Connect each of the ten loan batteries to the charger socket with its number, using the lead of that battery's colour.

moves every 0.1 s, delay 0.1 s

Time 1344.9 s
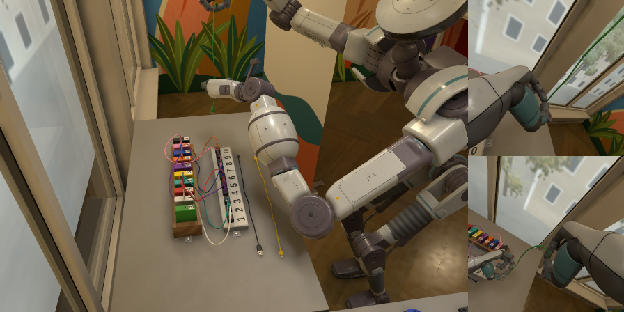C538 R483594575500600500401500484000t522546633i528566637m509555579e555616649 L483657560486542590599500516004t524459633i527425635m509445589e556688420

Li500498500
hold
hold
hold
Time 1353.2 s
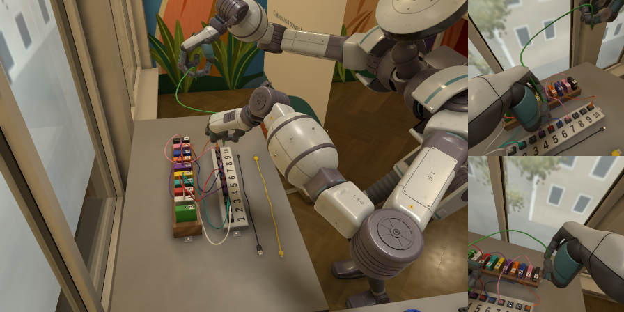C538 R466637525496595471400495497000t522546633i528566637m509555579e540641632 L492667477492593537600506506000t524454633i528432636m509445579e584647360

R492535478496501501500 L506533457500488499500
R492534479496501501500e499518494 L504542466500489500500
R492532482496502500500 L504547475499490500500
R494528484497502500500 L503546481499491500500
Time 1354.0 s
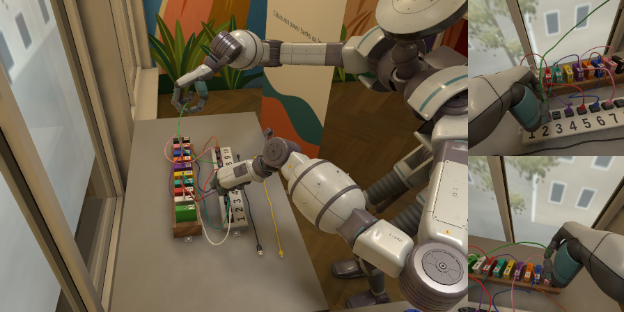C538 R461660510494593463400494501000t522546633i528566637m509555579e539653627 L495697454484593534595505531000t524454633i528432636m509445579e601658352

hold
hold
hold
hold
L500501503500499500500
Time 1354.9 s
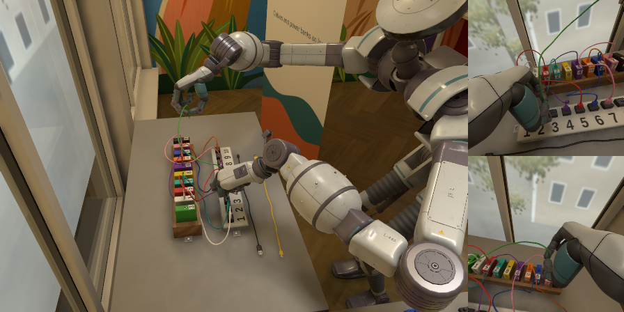C538 R461660510494593462400494501000t522546633i528566637m509555579e539653627 L495699459483593534595506532000t524454633i528432636m509445579e598660355

L498507507
L499507504
L500507502
L500508501
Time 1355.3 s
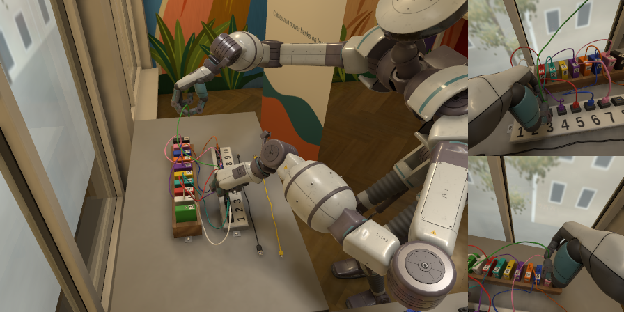C538 R461660510494593463400494501000t522546633i528566637m509555579e539653627 L494703461483593533595506532000t524454633i527432636m509444579e596663357

L500507500
L500507500
L500507500
L500506500
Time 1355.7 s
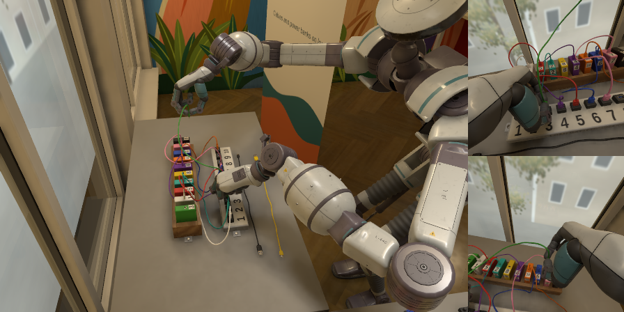C538 R461660510494593462400494501000t522546633i528566637m509555579e539653627 L494706461483593533595506532000t524454633i527432636m509444579e597664357

L500504500
L500503500
L500503500
hold
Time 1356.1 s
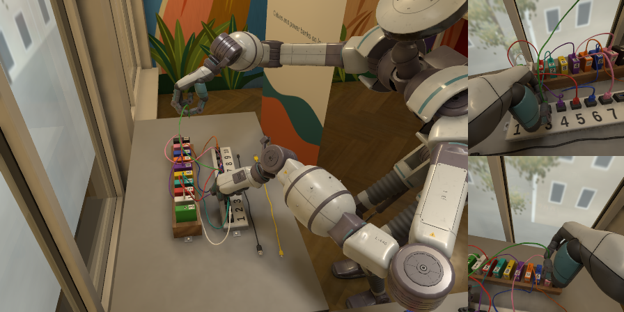C538 R461660510494592462400494501000t522546633i528566637m509555579e539653627 L494707461483593534595506532000t524454633i527432636m509444579e597665357

hold
L500504500t505476486i506523482
L500506500
L500507499
L500507499
L500509500
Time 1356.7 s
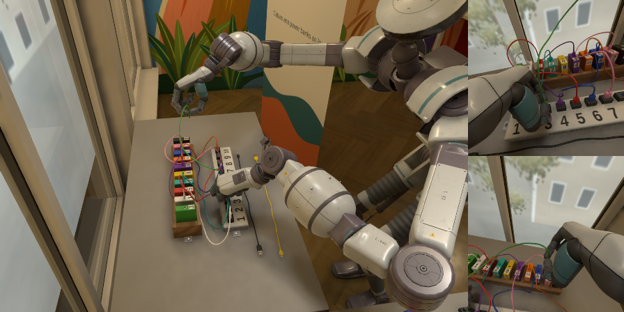C538 R461660510494592462400494501000t522546633i528566637m509555579e539653627 L494708461483593534595506532000t524454633i527432636m509444579e597665357

L500510500
Lt504474485i505524483
hold
hold
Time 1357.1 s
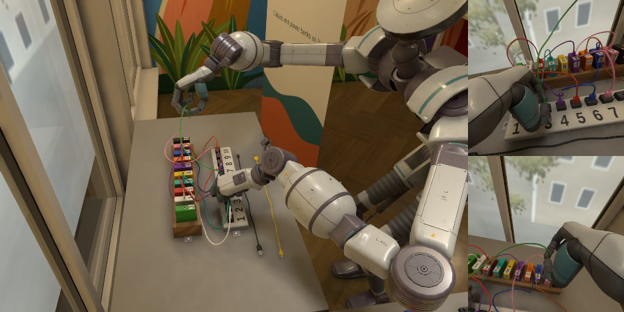C538 R461660510494592462400494501000t522546633i528566637m509555579e539653627 L494708461483593534595506532000t524454633i528432636m509444579e598666357

hold
hold
L500503500t504476486i505523484
L500500499t502484491i502514490m500501504
Lt501498498i500500497m500502509
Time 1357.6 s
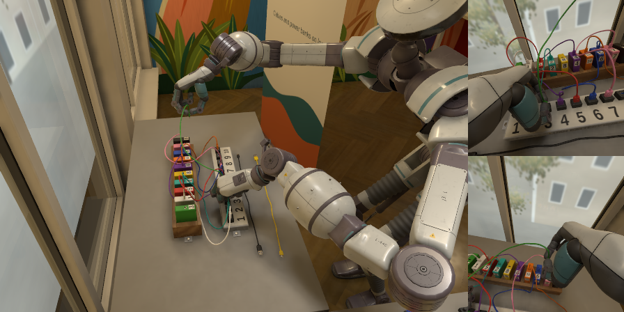C538 R461660510494592462400494501000t522546633i528566637m509555579e539653627 L494709461483593534595506532000t524454633i528432636m509444579e598666357

L500499500t500506500i499491499m500501508
Lt499508500i496490500m500501511
L499497499t499508501i497490501m500500508
L500488495t500504501i499497501m500500505
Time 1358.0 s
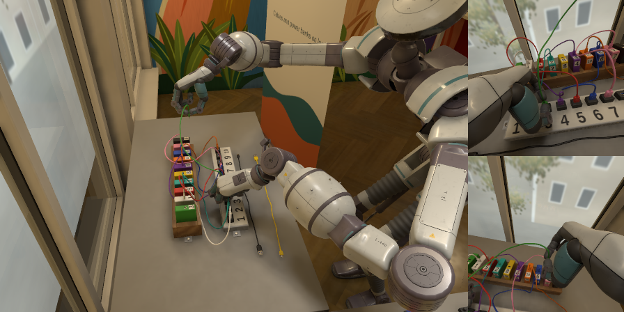C538 R461660510494592462400494501000t522546633i528566637m509555579e539653627 L494708461483593534595506532006t524461633i526422635m509446592e598666357

R500501497 L501475491t500500501
R500501485 L501462487t500499500e503478491
R501502470 L499454484i500501500e502474491
R501503457 L496450483e501473492
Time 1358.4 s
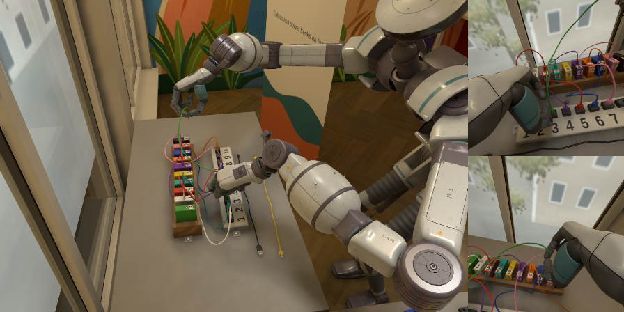C538 R461661504494592462400494501000t522546633i528566637m509555579e536654622 L494694456483593533595506532007t524461633i526422636m509446593e599658354

R500504450 L493450483e500475493
R500504448 L490451482e498477496
R500505448 L487454479e499478496
R500504449 L483460473e502480495
